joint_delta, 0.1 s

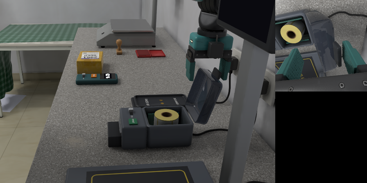R joints -24 58 67 0 55 -65, 770 144 189, 0 0 -100, 100 0 0, 77. Torso joints 878. Camera 508 -539 453, 11 91 -41, 99 -11 2

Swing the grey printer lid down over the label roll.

R486454602501444513500
